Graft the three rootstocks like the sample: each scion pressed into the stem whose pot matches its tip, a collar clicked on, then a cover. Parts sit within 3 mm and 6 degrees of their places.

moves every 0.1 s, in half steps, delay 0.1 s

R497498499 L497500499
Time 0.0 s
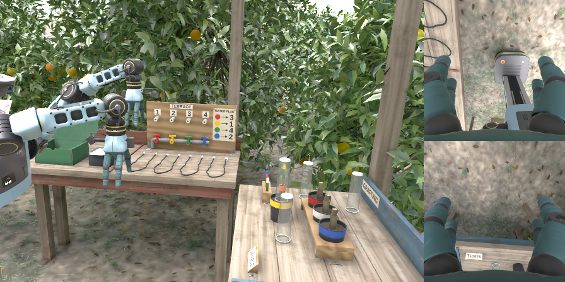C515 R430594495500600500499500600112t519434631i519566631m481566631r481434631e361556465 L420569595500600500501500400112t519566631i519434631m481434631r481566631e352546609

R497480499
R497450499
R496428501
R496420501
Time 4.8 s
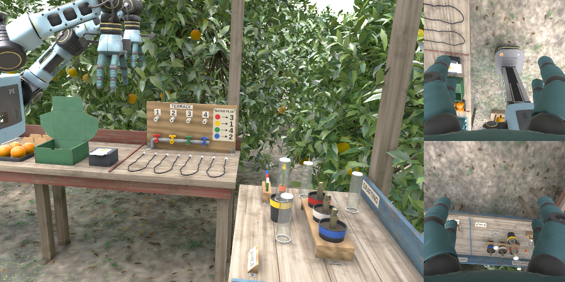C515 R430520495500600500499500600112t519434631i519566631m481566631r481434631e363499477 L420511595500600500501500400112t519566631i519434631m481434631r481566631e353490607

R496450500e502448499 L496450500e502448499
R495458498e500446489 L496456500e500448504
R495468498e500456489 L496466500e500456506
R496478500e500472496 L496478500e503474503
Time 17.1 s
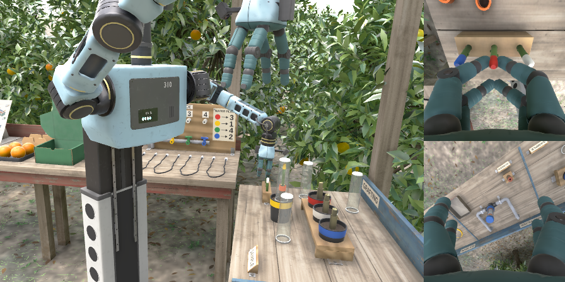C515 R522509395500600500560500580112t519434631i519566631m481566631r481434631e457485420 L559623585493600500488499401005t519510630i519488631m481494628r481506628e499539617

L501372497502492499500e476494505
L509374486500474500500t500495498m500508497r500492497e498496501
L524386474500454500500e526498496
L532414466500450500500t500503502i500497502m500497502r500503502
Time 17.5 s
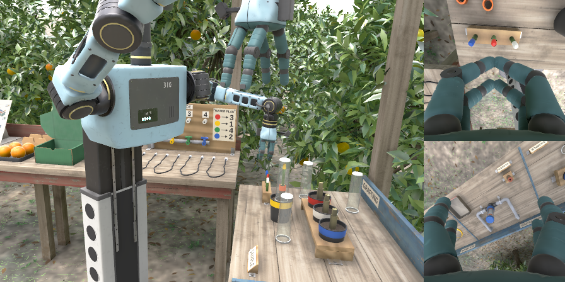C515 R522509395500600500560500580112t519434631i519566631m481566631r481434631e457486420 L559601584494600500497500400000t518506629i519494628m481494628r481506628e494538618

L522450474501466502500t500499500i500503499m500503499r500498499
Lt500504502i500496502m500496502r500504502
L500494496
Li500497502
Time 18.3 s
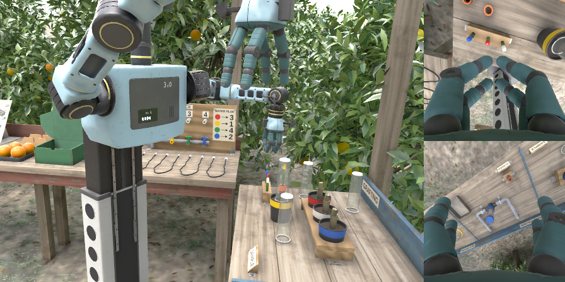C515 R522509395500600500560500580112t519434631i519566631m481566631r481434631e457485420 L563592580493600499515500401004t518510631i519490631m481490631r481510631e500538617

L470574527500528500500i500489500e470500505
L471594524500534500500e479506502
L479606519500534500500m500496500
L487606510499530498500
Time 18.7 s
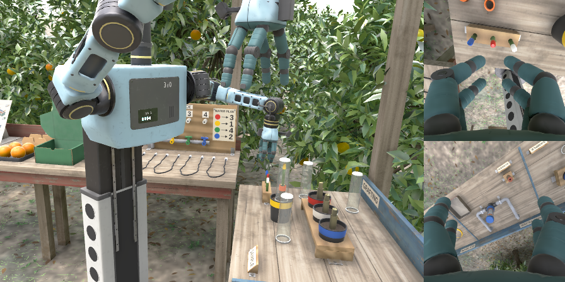C515 R522509395500600500560500580112t519434631i519566631m481566631r481434631e457485420 L559606584492600500499500400025t518521631i519480631m481479631r481520631e496538617

L491594505501520497500e518502497
L494574502e520504497
L496544501e514506497
hold
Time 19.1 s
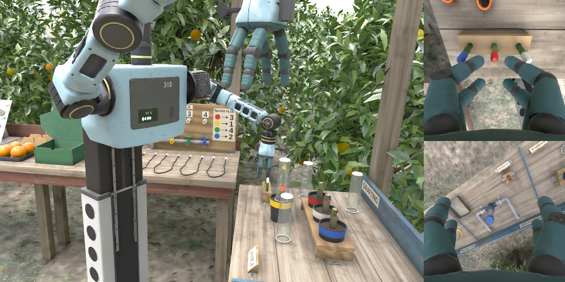C515 R522509395500600500560500580112t519434631i519566631m481566631r481434631e457485420 L558621585493600501488500401026t518521631i519479631m481479631r481521631e498538617

hold
hold
L497498499
hold
L499498498
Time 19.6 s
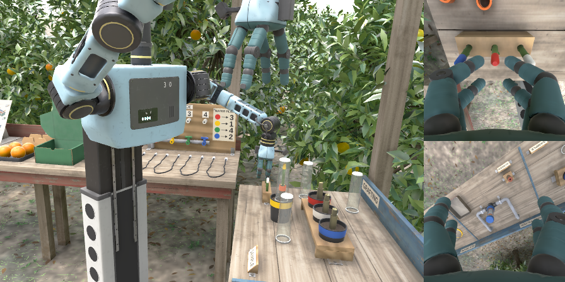C515 R522509395500600500560500580112t519434631i519566631m481566631r481434631e457485420 L558623585493600501488500401026t518521631i519479631m481479631r481521631e499539617

L501498497498500501500
L503498497
hold
hold
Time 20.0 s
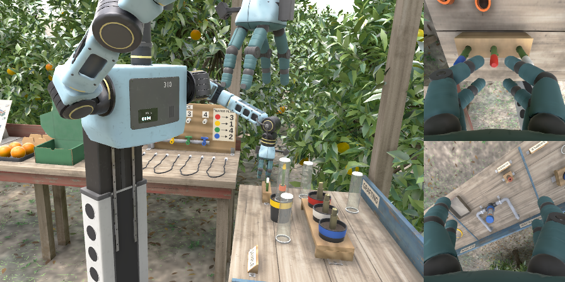C515 R522509395500600500560500580112t519434631i519566631m481566631r481434631e457485420 L559623585493600500488499401026t518521631i519479631m481479631r481521631e499539617

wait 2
L498502501t500489500i500511500m500511500r500489500
L498504501502500499500t500497499i500505499m500504499r500496499
L498504501t500496500i500504500m500503500r500497500
Lt500495500i500505500m500505500r500496500
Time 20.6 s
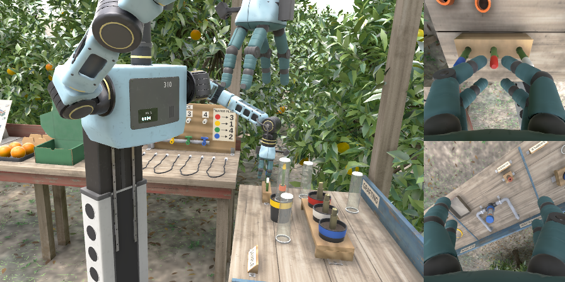C515 R522509395500600500560500580112t519434631i519566631m481566631r481434631e457485420 L559623585493600500488500401015t518515631i519484631m481484631r481516631e500539617

Lt500496500m500504500r500497500
Lt500495500i500505500m500504500r500497500
Lt500499500i500501500m500503500r500496501
Lt500496499i500505498m500504499r500496499
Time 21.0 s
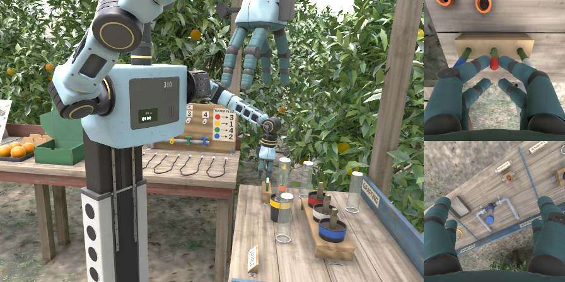C515 R522509395500600500560500580112t519434631i519566631m481566631r481434631e457485420 L559624585493600501488500401009t518512631i519487631m481487631r481513631e500539617

Lt500493497i500510496m500508497r500492497
Li500511495m500508496r500493496
Lt500492497i500513495m500508497r500493497
Lr500495498
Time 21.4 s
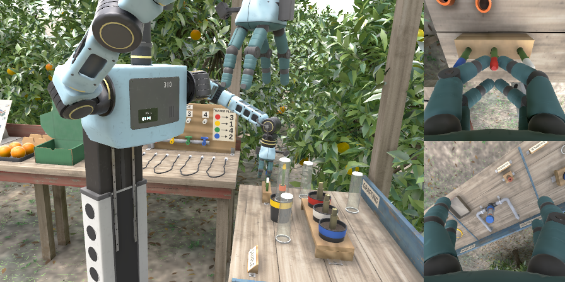C515 R522509395500600500560500580112t519434631i519566631m481566631r481434631e457485420 L559624585493600501488500401006t518511631i519488631m481492629r481508629e500539617

Lr500495498
Lt500492497m500505498
L496480500i500513495r500494498
L497448499i500513494m500506497e482496505
L497412499500498500500i500514494r500494497e474494506
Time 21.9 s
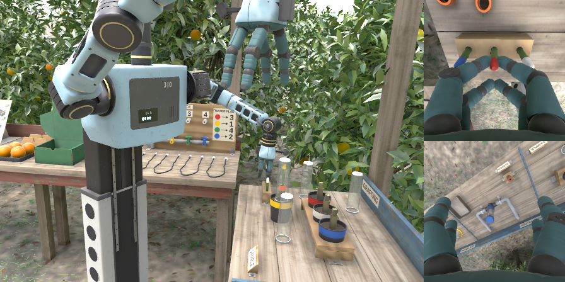C515 R522509395500600500560500580112t519434631i519566631m481566631r481434631e457485420 L559623585493600501488500401006t518510631i519489631m481494629r481507629e500538617

L497382499500496500500t500491497m500507497r500493497e472496505
L503372492500484500500t500490496i500515493m500508496r500492496e485500501
L516378481500464500500
L533396464501446502500t500491496
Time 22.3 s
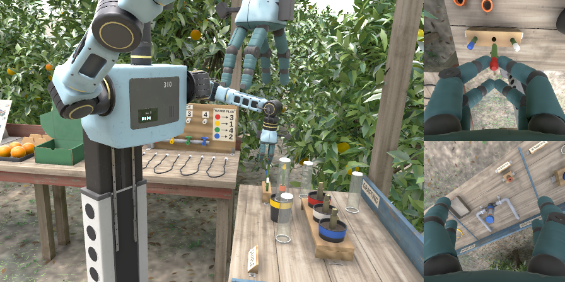C515 R522509395500600500560500580112t519434631i519566631m481566631r481434631e457485420 L560603584494600500493500400005t518510631i519489631m481494629r481506629e495538618

L549412449501436502500i500514494m500507497r500494497
L561426436500432500500
L565438430500432500500e589488476
L567446425500432500500e595486468
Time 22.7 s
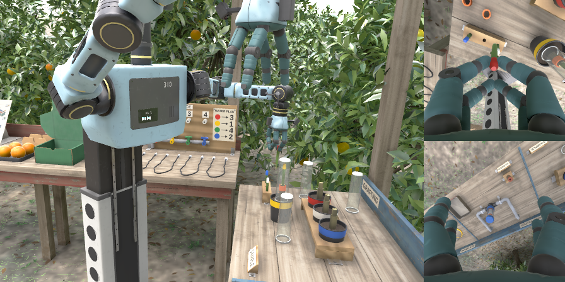C515 R522509395500600500560500580112t519434631i519566631m481566631r481434631e457485420 L567590577493600499525500403005t518510631i519489631m481494629r481506629e504536616

L569454424500432500500
L572460421499432498500
L574466420499432498500
L575470417499432498500
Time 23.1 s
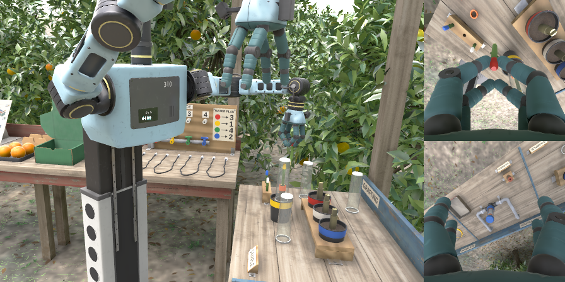C515 R522509395500600500560500580112t519434631i519566631m481566631r481434631e456485420 L581581562494600496565501424005t518510631i519489631m481495629r481507629e520533610

L575474417499432498500
L575478417499432498500
L575484417499432498500
L571494423499436498500
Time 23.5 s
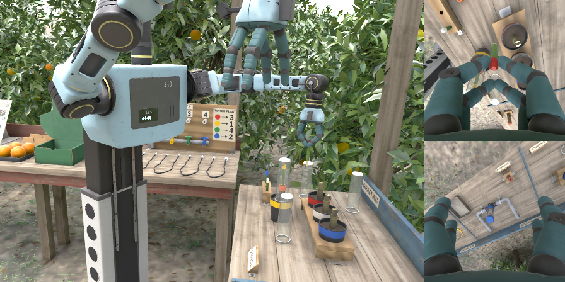C515 R522509395500600500560500580112t519434631i519566631m481566631r481434631e456485420 L595577548496600494590501456005t518510631i519489631m481495629r481507629e534526600

L560508434501442497500
L543514451501456497500
L522512474
hold
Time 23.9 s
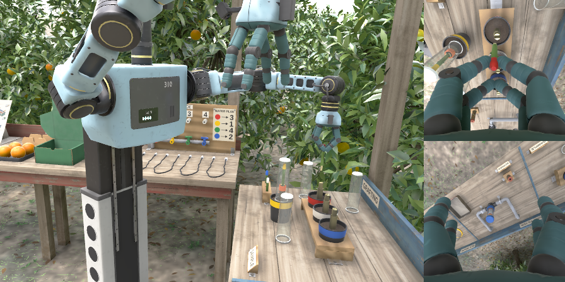C515 R522509395500600500560500580112t519434631i519566631m481566631r481434631e456485420 L605578537498600494599501486005t518510631i519489631m481495629r481507629e544523588

hold
L496498501499500498500
hold
L497500499
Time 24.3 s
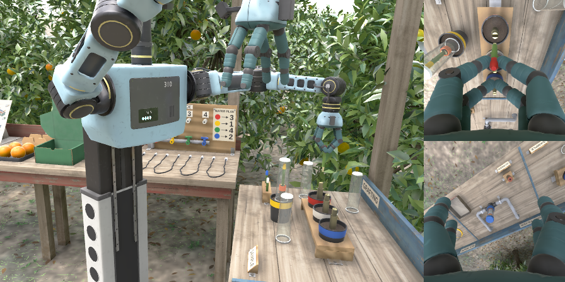C515 R522509395500600500560500580112t519434631i519566631m481566631r481434631e456485420 L605579537499600493599501488005t518510631i519489631m481495629r481507629e545523587

L498510501503500501500
L500524504505500502500
L500536504
L499544503
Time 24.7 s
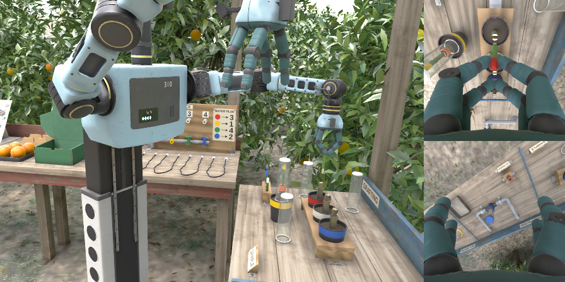C515 R522509395500600500560500580112t519434631i519566631m481566631r481434631e456485420 L606581537498600495599501488005t518510631i519489631m481495629r481507629e545523587

L498544501
L496538501
L496536501
L496534500
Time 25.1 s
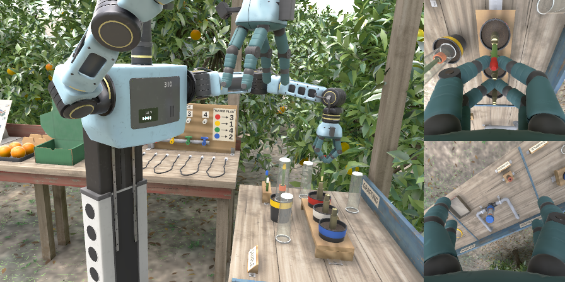C515 R522509395500600500560500580112t519434631i519566631m481566631r481434631e456485420 L606589537498600496599502488005t518510631i519489631m481495629r481507629e546525586

L497530499
L497522499
L497514499
L496508500
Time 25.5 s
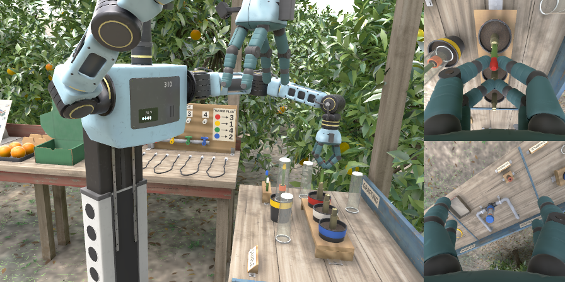C515 R522509395500600500560500580112t519434631i519566631m481566631r481434631e456485420 L606594537498600496599502488005t518510631i519489631m481495629r481507629e546526585

hold
hold
hold
L498500501
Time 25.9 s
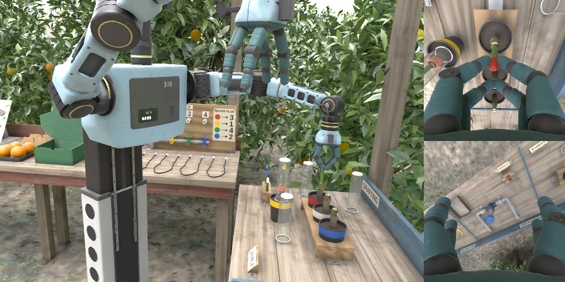C515 R522509395500600500560500580112t519434631i519566631m481566631r481434631e456485420 L606595537498600496599502488005t518510631i519489631m481495629r481507629e546526585

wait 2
Lt500496498i500508497m500504498r500496498
L497498499t500501500i500500501m500501500r500501500
Lt500502500i500498500m500498500r500502500
L497502499t500504500i500496500m500496500r500504500
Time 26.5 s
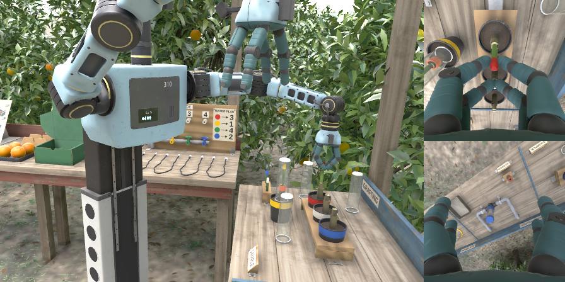C515 R522509395500600500560500580112t519434631i519566631m481566631r481434631e456485420 L606595538498600496599502488007t518511631i519488632m481494629r481508629e546526585

L497506499t500510500i500490499m500488501r500511501
L496514501t500514500i500486499m500484501r500514501
L497530508506500498500t500511500i500489500m500485502r500513502
L497550514509500495500i500494500m500490501r500509501
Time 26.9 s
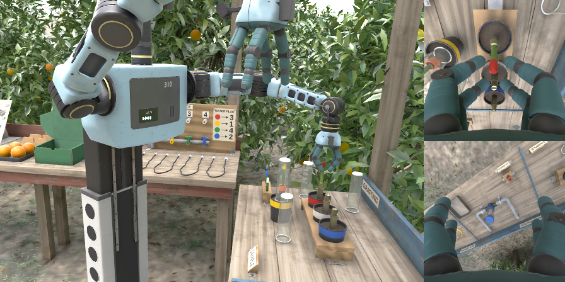C515 R522509395500600500560500580112t519434631i519566631m481566631r481434631e456485420 L606596538498600496599502488028t518522631i519478631m481483630r481518630e546526585

L496568512t500501500m500494501e509508486
Re508506503 L497574508
L497564503502500499500
L498550501r500501500
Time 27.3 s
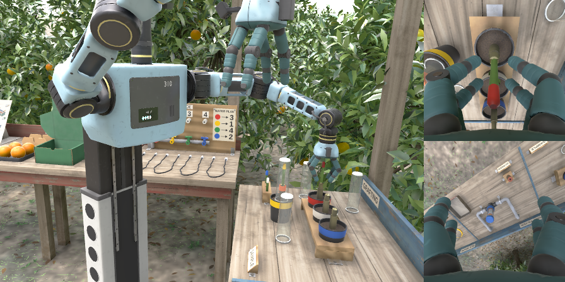C515 R522509395500600500560500580112t519434631i519566631m481566631r481434631e456484420 L606608540500600500599500488035t518525631i519475631m481475631r481524631e547528584

L496536501
L496526500
L496520500
L496522501
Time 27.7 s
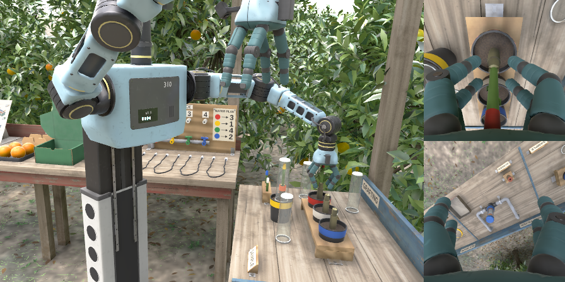C515 R522509395500600500560500580112t519434631i519566631m481566631r481434631e456485420 L606613539500600500599500488034t518525631i519475631m481475631r481525631e548530582

L501522502500500500500
hold
hold
hold
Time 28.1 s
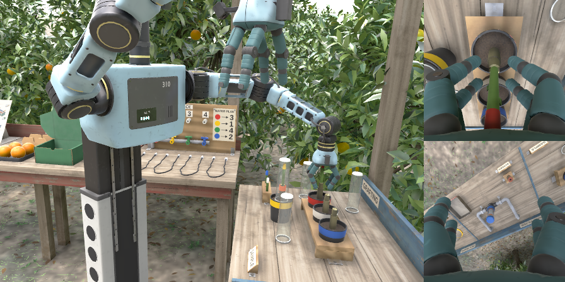C515 R521509395500600500560500580112t519434631i519566631m481566631r481434631e457485420 L606613539501600500599499488034t518525631i519475631m481475631r481525631e549530581

L499482503t500496500i500504500m500504500r500496500
L499444503t500497499i500505499m500505499r500496499
Re499500503 L499396503t500497500i500504500m500503500r500497500e488468524
L494364502500502500500t500497500i500505499m500505499r500496500
L480358510500516500500t500501500i500500501m500499500r500501500
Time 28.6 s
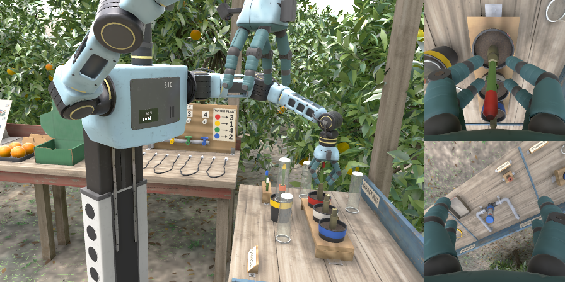C515 R523509395500600500560500580112t519434631i519566631m481566631r481434631e457485420 L607606539500600500599500488028t518522630i519478631m481478631r481522630e547528584

L466372517498532501500t500497499i500506499m500506499r500495499
L445412536498548501500t500500501i500499500m500499500r500501500
L428454552499560503500t500500501m500499501
L411490562499566503500r500502501
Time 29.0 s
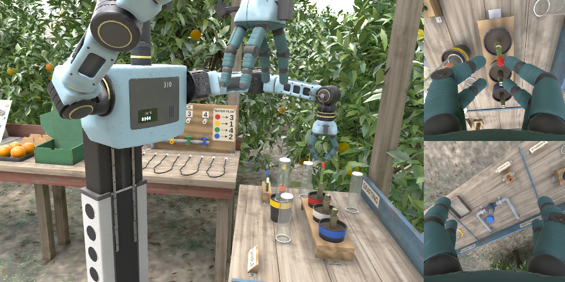C515 R522509395500600500560500580112t519434631i519566631m481566631r481434631e456485420 L603586541501600499597499477024t518521630i519481631m481481630r481520630e542525591

L403510565497570503500
L401524566497570503500m500499500
L402534564497572503500
L406542562500570504500e415532552
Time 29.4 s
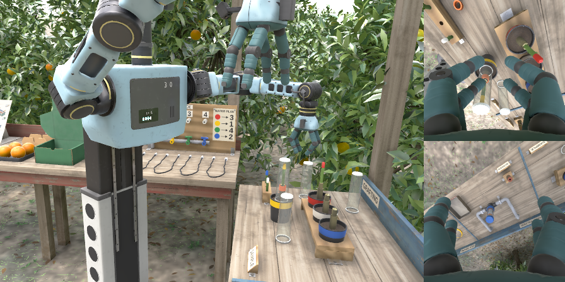C515 R522509395500600500560500580112t519434631i519566631m481566631r481434631e456485420 L589585552500600498582499443026t518521631i519479631m481479631r481522631e529529604

L410550561500570504500e416534543
L414556559500570504500
L417562556500570504500
L421570552500570504500
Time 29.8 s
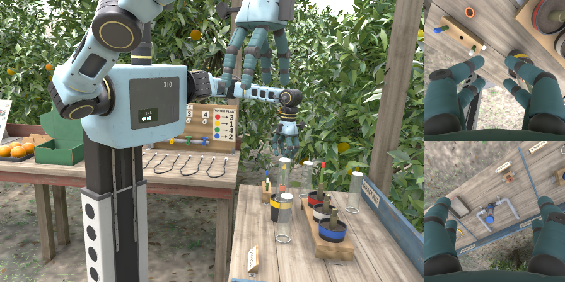C515 R522509395500600500560500580112t519434631i519566631m481566631r481434631e457485420 L572593563497600498547500412026t518521631i519479631m481478631r481522631e514535613

L428578547500570504500
L442590538500566504500e463500510
L457596527500560504500e488502502
L475596514501542502500
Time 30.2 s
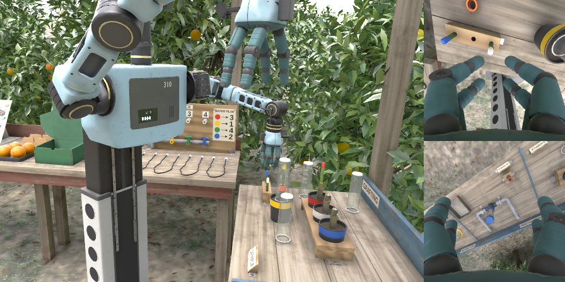C515 R522509395500600500560500580112t519434631i519566631m481566631r481434631e457485420 L560607572494600500508500400026t518521631i519479631m481478631r481522631e503535616

L488586507500522500500
L494556502
L496526501
hold
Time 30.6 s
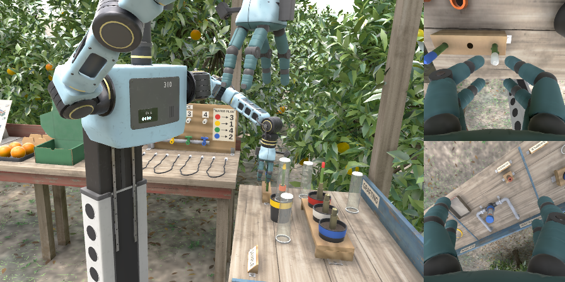C515 R522509395500600500560500580112t519434631i519566631m481566631r481434631e457485420 L557622574493600501489500401026t518521631i519479631m481478631r481522631e506535616

hold
L497498499
hold
L499500498t500489500i500511500m500511500r500488500
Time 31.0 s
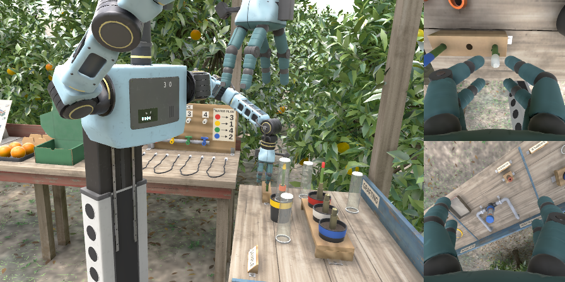C515 R522509395500600500560500580112t519434631i519566631m481566631r481434631e457485420 L557623574493600501489500401026t518521631i519479631m481478631r481522631e506535616

L499502498t500496499i500504499m500505499r500495499
L497504499t500495499i500503500m500504500r500496500
Lt500495500i500504500m500505500r500495500
Lt500496500i500503500m500504500r500496500
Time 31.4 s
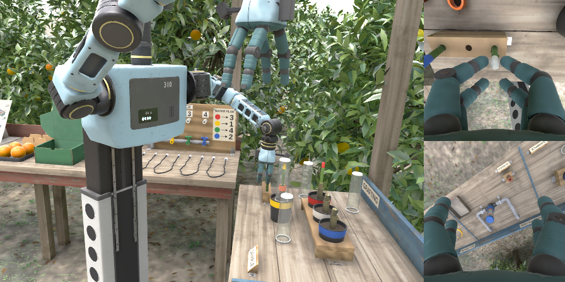C515 R522509395500600500560500580112t519434631i519566631m481566631r481434631e457485420 L557623574493600501490500401015t518516631i519484630m481484631r481516631e507535616

Lt500496500i500504500m500505500r500495500
L497498499t500499500i500501500m500501500r500499500
Lt500496498i500505498m500505498r500495498
Lt500492497i500511496m500510496r500490496
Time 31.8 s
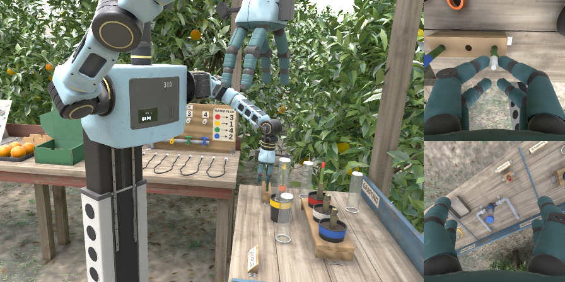C515 R522509395500600500560500580112t519434631i519566631m481566631r481434631e457485420 L557624574493600501490500401009t518512631i519487631m481488631r481511631e507535616

Lt500491496i500514494m500513494r500487494
hold
Lt500491496i500514494
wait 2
L498464501t500496499i500507498m500502500r500498500
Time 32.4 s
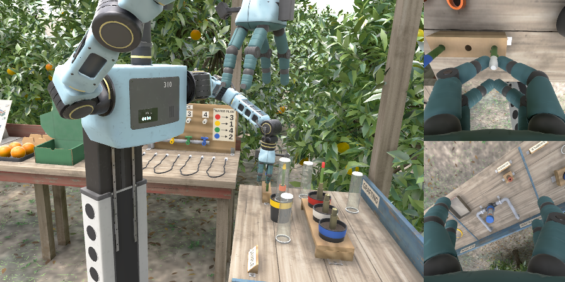C515 R522509395500600500560500580112t519434631i519566631m481566631r481434631e457485420 L557624574493600501490500401006t518510630i519488630m481494629r481506629e507535616

L498428501t500497499i500506498m500501500r500499500
L497390499500502500500
L499372496500508500500t500495499i500508497m500503499r500497499e469496508
L511372483500528500500t500494498i500509496m500504498r500496498e496496501
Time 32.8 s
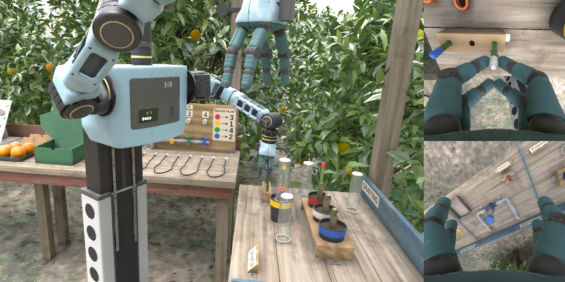C515 R522509395500600500560500580112t519434631i519566631m481566631r481434631e457485420 L557614574493600501489500401007t518510631i519488631m481493629r481507629e503534617

L526384466500548500500i500511495m500506497r500494497e533498491
L544404447501562502500t500493497i500512495m500507497r500493497e574490480
L557420431501568502500t500492496i500513494m500508496r500492496e597490469
L567432418500568500500t500491496i500514494m500509496
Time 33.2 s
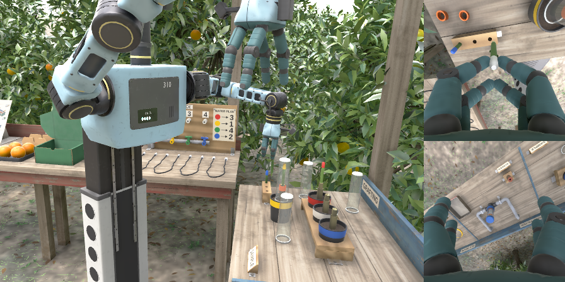C515 R522509395500600500560500580112t519434631i519566631m481566631r481434631e457485420 L561594569494600502468500405006t518510631i519488630m481494629r481506629e505533616

L570442415500568500500r500492496
L571450412500568500500m500508496
L570458411500568500500
L572464410499568498500
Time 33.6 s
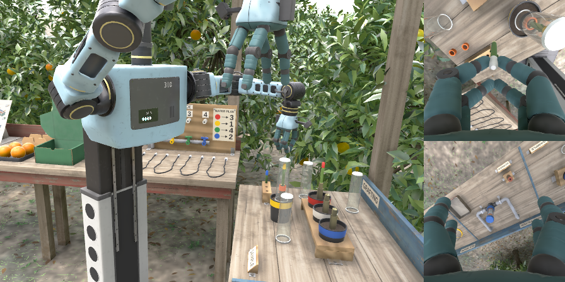C515 R522509395500600500560500580112t519434631i519566631m481566631r481434631e457485420 L573584555494600505433500426006t518510630i519488630m481494629r481506629e524530608

L573468407499568498500
L575474407499568498500
L575478407499568498500
L576484408499568498500e564478405
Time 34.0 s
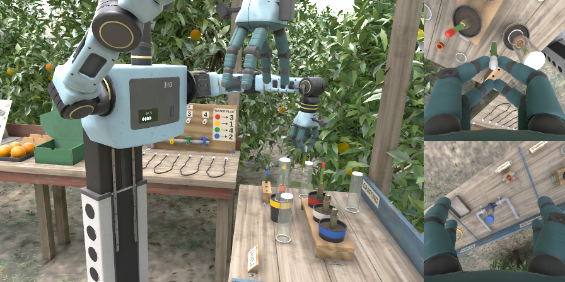C515 R522509395500600500560500580112t519434631i519566631m481566631r481434631e456485420 L585579542496600507411499454006t518510630i519488630m481494629r481506629e539526595

L575490411499566498500e556478401
L566502421499560496500e544484410
L553512437499550496500
L530512461499532496500
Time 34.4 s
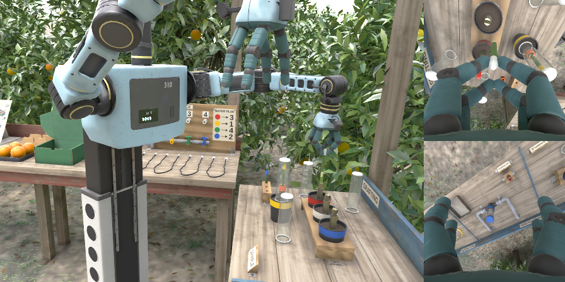C515 R522509395500600500560500580112t519434631i519566631m481566631r481434631e456485420 L598577526498600508400499492006t518510630i519488630m481494629r481506629e550522578

L512508482499516498500
Lt500493497i500512495m500506497r500494497
Lt500496499i500507497m500502499r500498499
Lt500497499i500506498m500501500r500499500
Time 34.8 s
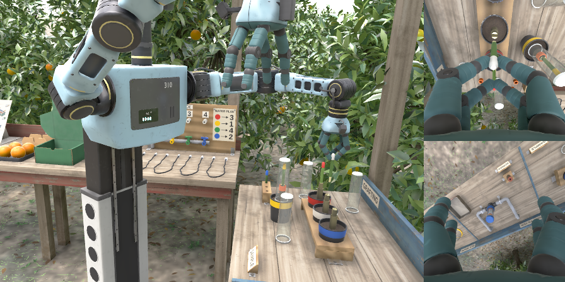C515 R522509395500600500560500580112t519434631i519566631m481566631r481434631e456485420 L604579519500600507401499511006t518510630i519488630m481494629r481506629e552522572

L498498501r500499500
L496514500499498498500m500501500
L494542500
L492560501499496498500
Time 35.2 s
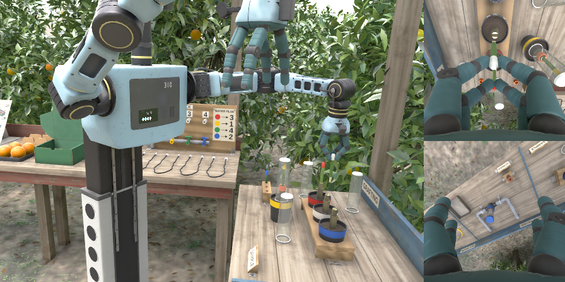C515 R522509395500600500560500580112t519434631i519566631m481566631r481434631e456485420 L604579519501600507401500511007t518510631i519488631m481493629r481507629e552522573

L494556500
L496546500
L496538500
L496532500
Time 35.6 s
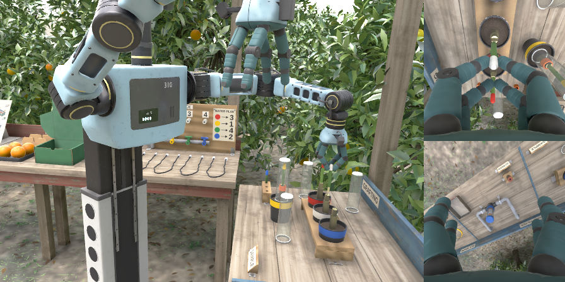C515 R522509395500600500560500580112t519434631i519566631m481566631r481434631e456485420 L603589519501600507400500509007t518510631i519488631m481493630r481507629e552525573

L496526500
L496518500
L496512500
hold
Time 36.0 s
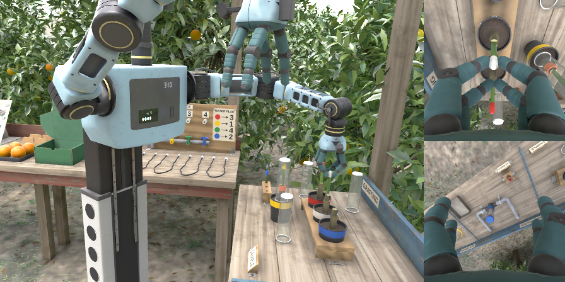C515 R522509395500600500560500580112t519434631i519566631m481566631r481434631e456485420 L603594519501600507400500509007t518510631i519488631m481493630r481507629e552527573

hold
L498500501m500502499r500498499
hold
hold
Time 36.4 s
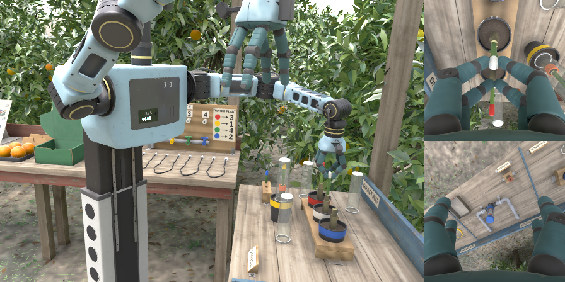C515 R522509395500600500560500580112t519434631i519566631m481566631r481434631e456485420 L603595519501600507400501509007t518510631i519488631m481493630r481507629e552527573

Lt500496498i500508497m500503498r500497498
Lt500496499i500507498m500503499r500497499
Lt500499500i500502500m500501500r500499500
L496498500t500501500i500499500m500499500r500501500
Lt500503500i500496500m500496500r500504500
L497500499t500505500i500495500m500494500r500506500
